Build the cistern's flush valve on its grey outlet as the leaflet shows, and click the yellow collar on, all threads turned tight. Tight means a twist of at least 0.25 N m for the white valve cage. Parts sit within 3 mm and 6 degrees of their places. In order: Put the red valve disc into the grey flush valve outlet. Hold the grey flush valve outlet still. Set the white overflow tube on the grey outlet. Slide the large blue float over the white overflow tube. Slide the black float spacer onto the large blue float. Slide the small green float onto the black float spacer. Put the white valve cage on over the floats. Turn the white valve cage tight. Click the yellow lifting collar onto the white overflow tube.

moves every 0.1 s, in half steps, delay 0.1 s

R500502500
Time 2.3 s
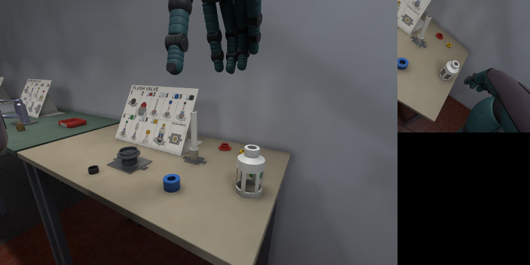C518 R503498307500600500549500587096t515488623i521606624m504606625r487607622l472604602e432404328

B500496502
B500487508
B500473516
B500460524
B500449530
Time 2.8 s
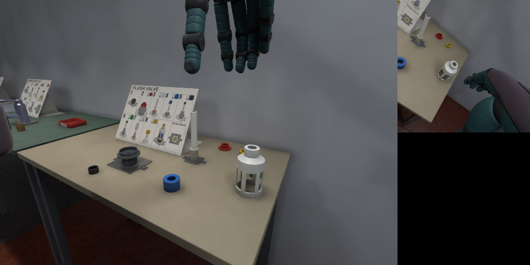C518 R509498307500600500546500589096t515488623i521606624m504606625r487607622l472604602e435404326

B500443534
R500502498 B500439536
B501438536
B501440535
B501446532
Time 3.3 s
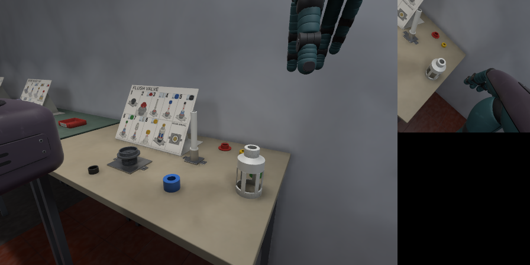C518 R535498307500600500535500594096t515488623i521606624m504606625r487607622l472604602e458404317

B500455528
B500466521
B500478513
B500491505
hold
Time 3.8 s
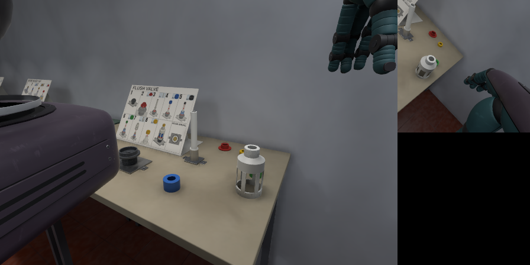C518 R550498309500600500527500596096t515488623i521606624m504606625r487607622l472604602e475404313

hold
hold
hold
hold
hold
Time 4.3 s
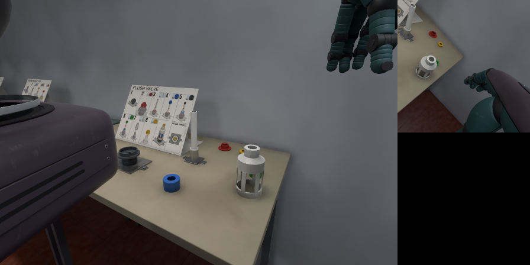C518 R550498310500600500527500596096t515488623i521606624m504606625r487607622l472604602e475404313

hold
Ri499500500m500493500r500499500
Ri497500500m500467494r500480501l501492504
Ri495500500m501445473r501448487l503463506
Ri495500500m502450457r502438457l507439486
Rm502473461r502460447l506448460
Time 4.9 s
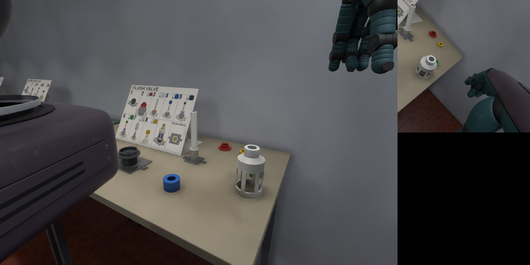C518 R550498310500600500527500596085t515488623i518605624m504570617r488581621l473590608e475404313

Rr502487462l504475456
Rm500498493r501499488l500497475
Rm500500495r500500498l501500492
Rr500500498l501500498
Rl500500498
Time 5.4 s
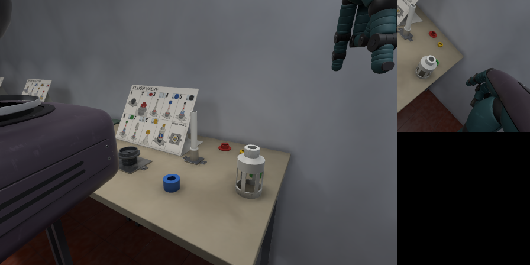C518 R550498310500600500527500596072t515488623i515605624m506543577r490540570l479539564e475404313

Rr500500498l500500498
Rr500500498l500500498
Rl500500498
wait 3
R498512518502502502500t500504501i500492501
R497524540501504504500t500512502i500483502
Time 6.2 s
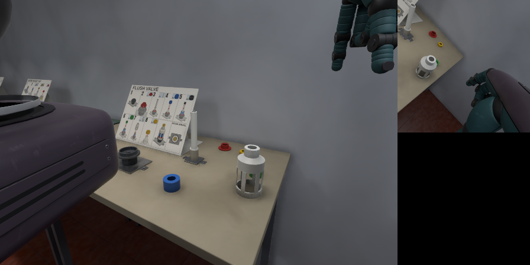C518 R550498310500600500527500596072t515488623i515605624m506544575r490540566l479539560e475404313

R494540572502506509500t500512501i500484501
R493552599504508511500t500512500i500487500
R490562619504510511500t500510500i500495500e507524551
R490568629505512513500t500501500i500498500
R489572633505512513500t500516500i501482499m500500498r500500499l500500498
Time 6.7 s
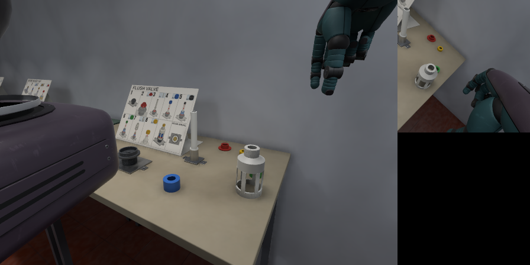C518 R549506326494600502532500595044t515505625i515585625m506544575r490540566l479539560e476407318

R489574635505512513500t500504500i500498500m500500499r500501500l500500499
R489574635505512513500i500503500e513542562
R489572635507512514500t500497499m500500501r500500501e513546564
R491572635507512514500e513550564
R491572633508512512500e513552562
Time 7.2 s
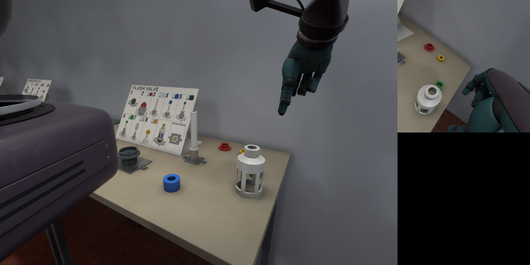C518 R547520353484599506539501592038t515510624i515583625m506544574r490540566l478539559e479414330

R491572633508512512500e513556560
R489572635508512512500
R489574635508512512500
R489574635508512512500
R489574633508512512500
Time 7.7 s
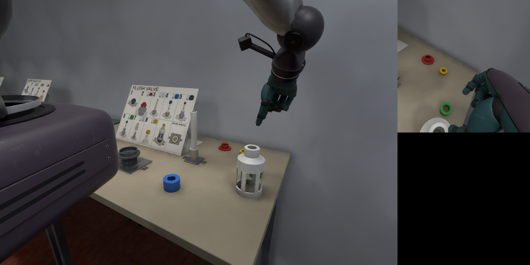C518 R545534380476596512546501589038t515510624i515583625m506544574r490540566l478539559e482425342

R489572633510512512500e513574554
R489572633510512512500e513578552
R489572633510512512500e511584552
R489572633510512512500
R489572633510512512500
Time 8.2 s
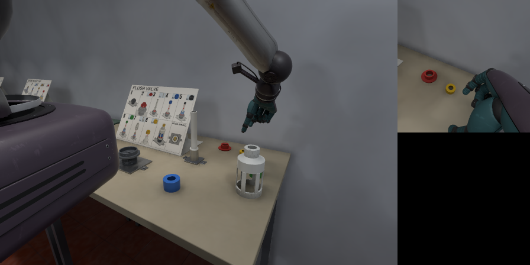C518 R542548406469593519553501585038t515510624i515583625m506544574r490540566l478539559e485440353

R489572633510512512500
R491572633510512512500
R491568627510512510500
R493564617508510510500e509606526
R493552597508508508500e504592519
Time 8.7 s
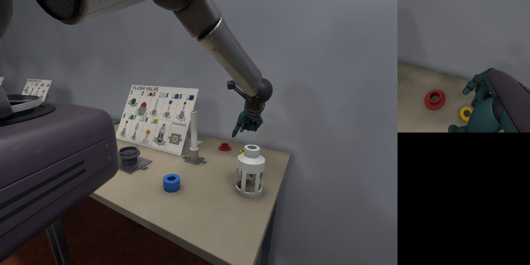C518 R540562433463589527559501581038t515510624i515583625m506544574r490540566l478539559e488458360

R494540572507506506500
R497524542
hold
R501504506
hold
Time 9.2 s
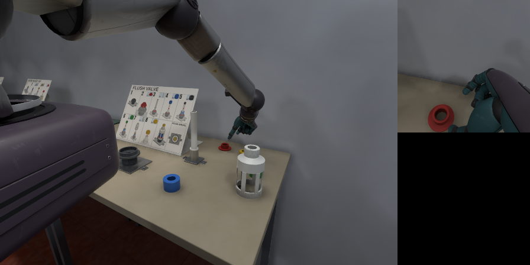C518 R539568445461587531562500579038t515510624i515583625m506544574r490540566l478539559e488472363

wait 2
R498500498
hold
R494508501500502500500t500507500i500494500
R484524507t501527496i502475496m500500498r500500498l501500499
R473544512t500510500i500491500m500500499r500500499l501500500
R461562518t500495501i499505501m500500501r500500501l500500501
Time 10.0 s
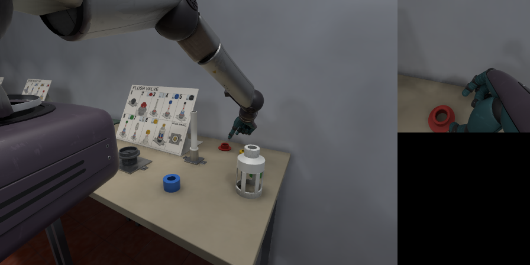C518 R539569445461587531562500578032t515514624i515579625m506544574r490540566l478539559e488473363

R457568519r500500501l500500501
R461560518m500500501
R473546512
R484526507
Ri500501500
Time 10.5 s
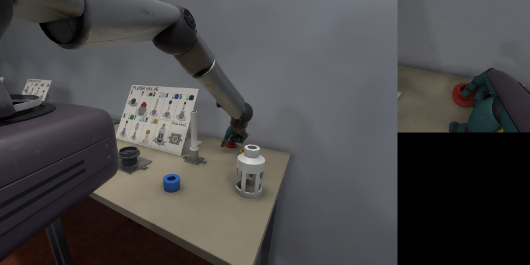C518 R532579449461587532563500578031t515515625i515578626m506544574r490540566l479539559e487480365

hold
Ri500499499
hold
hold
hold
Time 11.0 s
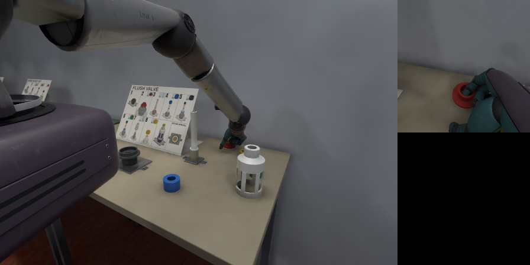C518 R531582450461587531563500578032t515514625i515579625m506544574r490540566l479539559e486482365

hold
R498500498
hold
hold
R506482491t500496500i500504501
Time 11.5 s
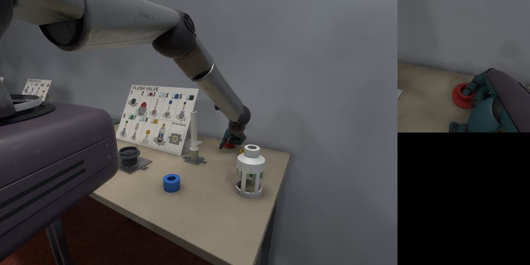C518 R531582449461587531563500578032t515514625i515579625m506544574r490540566l479539559e486482365

R516464485e494468499
R525446479500506500500
R529440480500514500500i500501500
R524448485500528500500
R518462492500538500500
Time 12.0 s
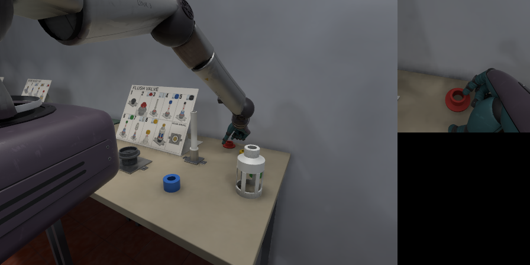C518 R535574447462587533566500575038t515511625i515583626m506544574r490540566l479539559e486476365

R511474496500546500500
R508482500500548500500
R506486501500550500500
R506490501498550500500
R505492503498546500500
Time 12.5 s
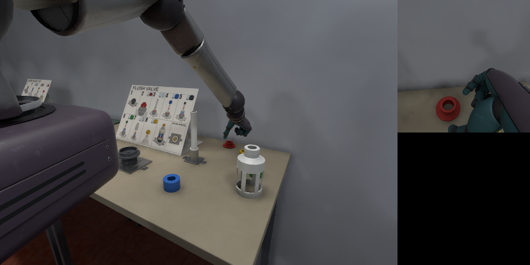C518 R537569447474587543586500552038t515510625i515583626m506544574r490540566l479539559e480467366

R503498505500540500500t500504500i500496500
R502512511500530500500t501515498i501485498m500500499r500500499l500500499
R498528520500520498500t500504500i500497500m500500499r499500500l501500500
R496550530500512498500t501519497i502482497m500500498r500500499l500500499
R490566537t499495501i499505501m500500501r500500501l500500501
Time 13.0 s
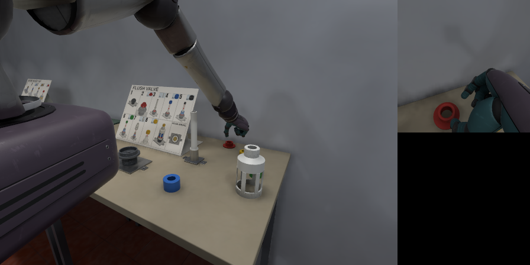C518 R538571450485587547595500531025t515519624i515575625m506544574r490540566l479539559e477466367

R488566536i499506500m500500501
R492556529
R496536520
Rr500500499
hold
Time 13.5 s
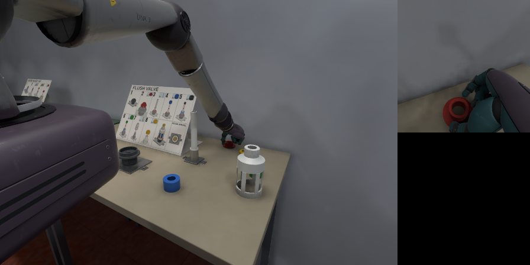C518 R537582456486587547596500529031t514515625i515578625m506544574r490540567l479539560e484478366

hold
hold
hold
Rt500513499i500488500
hold
Rt500512500i500488500
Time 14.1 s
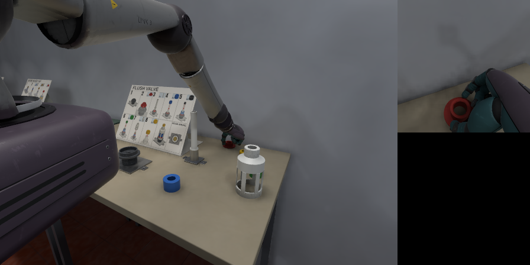C518 R537582456486587548596500529027t514517625i515576625m506544574r490540566l479539560e484479366

Rt501502499i501498499l500500499
Rt501505498i501494498m500500498r500500498l500500498
Rt502510497i502490497m500500497r500500497l501500497
R498490498t501510498m500500497r500500497
R498468498t501510498i501490498m500500497r500500497l501501497
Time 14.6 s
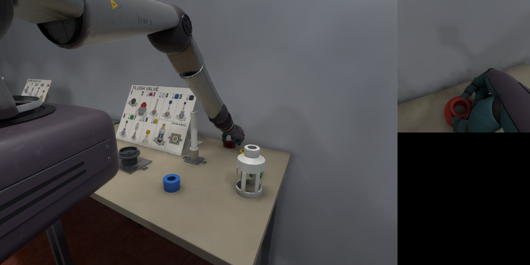C518 R537582456486587548596500529018t515524624i515570625m506544572r490540564l479539557e484479366

R491440494500496500500m500500497r500500497
R478412487500490500500m500500497r500500497l500500498
R460392479500482500500m500500497r500500497l500500498
R445380472500476500500e442372492
R432376465500470500500m500500497r500501498l500501498e443368481
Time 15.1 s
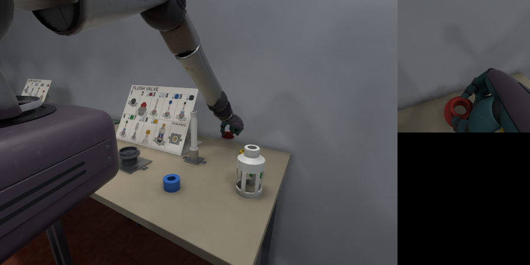C518 R533568455483587547594499535018t515524624i515570625m506544567r490540559l479540554e481467365

R427376461500468502500e454370467
R419380458500466502500m500500497r500501498l500501498e458374458
R410390454500466502500e460380450
R399404449500464500500
R387420445500462500500m500501499r499501499l500501499
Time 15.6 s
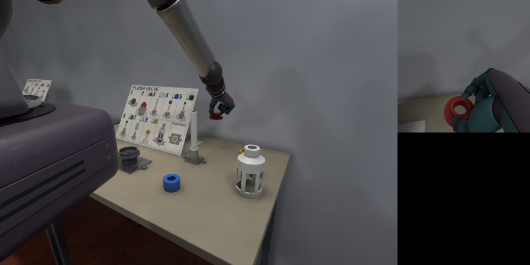C518 R518544448473587542584500554018t515524624i515570625m506544563r491541557l478541551e470442360

R375438442500462500500
R370458439498462500500
R365476436500462502500r500502500
R363492435500462502500
R365506436500462500500
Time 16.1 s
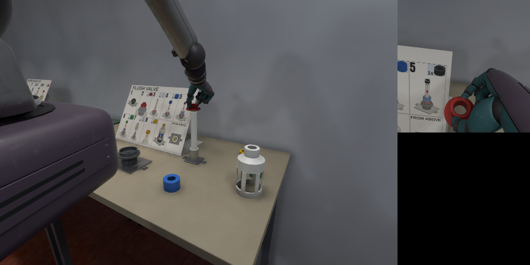C518 R493534436464587534568500573019t515524624i515570625m506545563r490543556l478542551e459426351

R367520436500462500500
R368534438500462500500
R370546439500464500500
R375560442500466500500
R381574443500466500500
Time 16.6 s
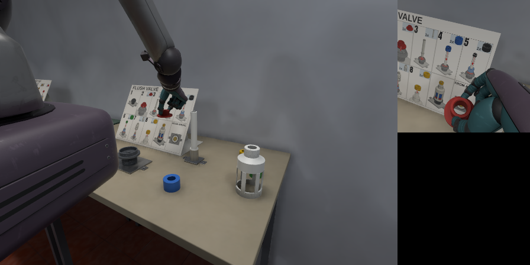C518 R466539424457587524548500588019t515524624i515570625m506545563r490543556l478542551e448422349

R391582447500468502500
R400586454500470502500
R416580461500474502500
R435566469500478500500
R458546478
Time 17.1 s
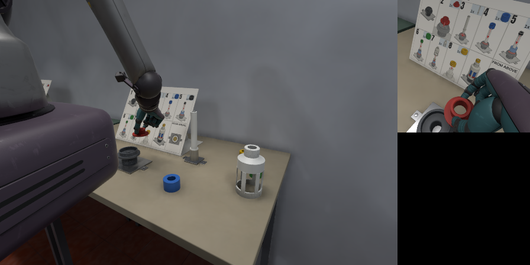C518 R446554415452587514529500596019t515524624i515570625m506545563r490543556l478542551e439430355

R476526487500492500500
hold
hold
hold
hold
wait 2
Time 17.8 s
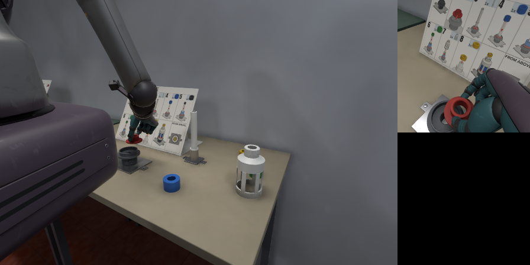C518 R442558413452587512524500597019t515524624i515570625m506545563r490543556l478542551e437434358

R502502498
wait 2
R486510499
R471518502
R461530502
R461538502
R471540500e484532515
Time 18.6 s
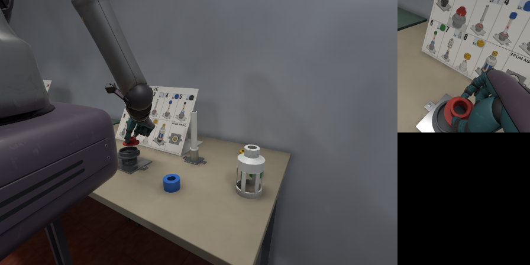C518 R438561413452587512524500597019t515524624i515570625m506545563r490543556l478542551e435436358

R484538499
R494532499
R498530500
R500526500
R500524498
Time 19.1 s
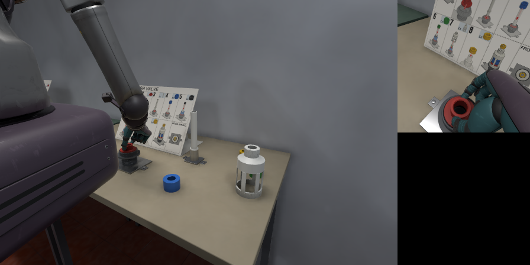C518 R435568413452587512524500597019t515524624i515570625m506545563r490543556l478542551e432442361

R502518498
hold
hold
hold
hold
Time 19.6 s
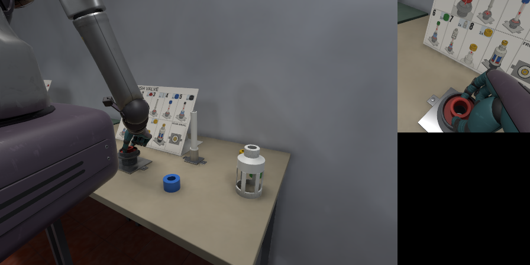C518 R435571413452587512524500597019t515523624i515570625m506545563r490543556l478542551e432445363

Rt500505499i501495499
Rt500501500i500500501
Rt500498500i500502500
Rt500497500i500502500
hold
Rt500498500
Rt500498500i500502500
Rt500497500
Ri499503500
hold
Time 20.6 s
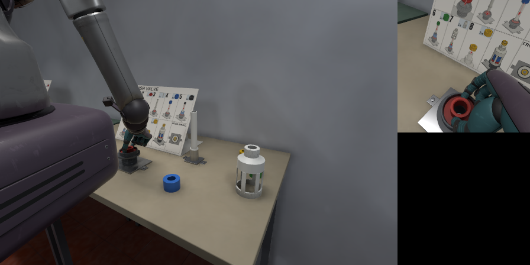C518 R435571413452587512524500597021t515522623i515571625m506545563r490543556l478542551e432445363

Rt499496501i499503500
hold
Ri499503500
Ri499504500
Rt499495500
